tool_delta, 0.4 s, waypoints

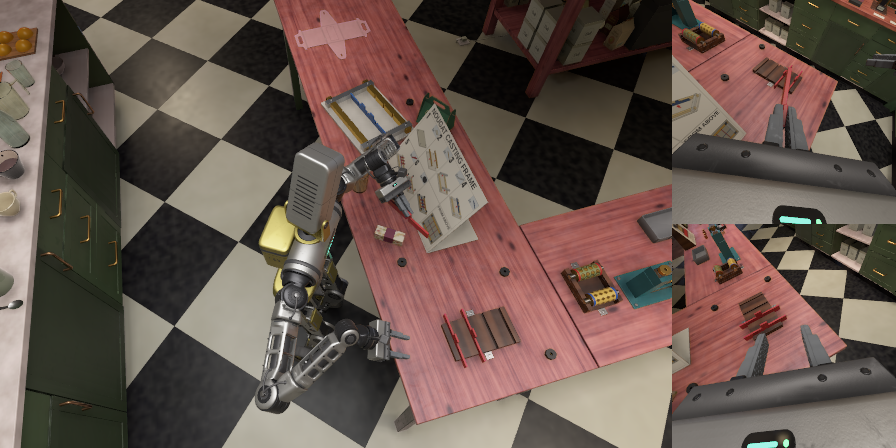R 165 1332 316, 84 53 -8, -9 0 -100, 46. L 201 1262 753, 52 53 -67, -79 0 -61, 5. Base. Camera 2547, -3 87 49, 100 3 0

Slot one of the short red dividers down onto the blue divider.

R499501499500500500500 L501502500500500500495 B510500527
